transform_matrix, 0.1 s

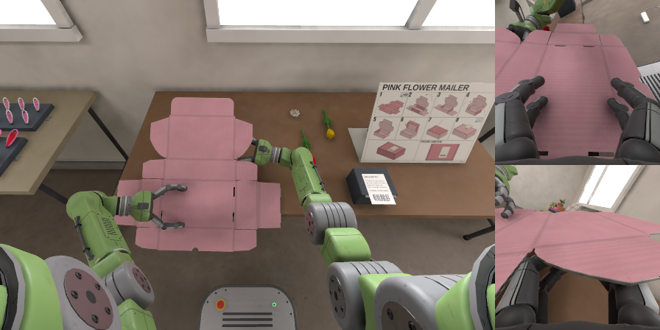R 622 56 845, 25 97 0, 84 -22 49, 20, tips 18 -18 147, 18 18 147, -18 18 146, -18 -18 147. L 402 223 797, 20 -86 -47, -91 2 -42, 100, tips 18 58 146, 18 -58 146, -18 -58 147, -18 59 147. Base. Head 0 55. Camera 103 0 1467, 57 0 -82, 0 -100 0
right matrix: -0.478 0.842 0.249 0.622 0.124 -0.215 0.969 0.056 0.870 0.494 -0.002 0.845; gripper: 0.020; thumb: 0.018 -0.018 0.147; index: 0.018 0.018 0.147; middle: -0.018 0.018 0.146; ring: -0.018 -0.018 0.147
left matrix: -0.371 -0.907 0.198 0.402 -0.511 0.021 -0.859 0.223 0.775 -0.420 -0.472 0.797; gripper: 0.100; thumb: 0.018 0.058 0.146; index: 0.018 -0.058 0.146; middle: -0.018 -0.058 0.147; ring: -0.018 0.059 0.147
base: 0.000 0.000 0.000
head: -0.002 0.960

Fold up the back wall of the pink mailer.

right matrix: -0.617 0.754 0.226 0.610 0.167 -0.155 0.974 0.057 0.769 0.639 -0.031 0.861; index: 0.018 0.019 0.146; middle: -0.018 0.019 0.146
left matrix: -0.293 -0.941 0.169 0.405 -0.558 0.025 -0.830 0.220 0.776 -0.337 -0.532 0.791; middle: -0.018 -0.056 0.148; ring: -0.018 0.055 0.148
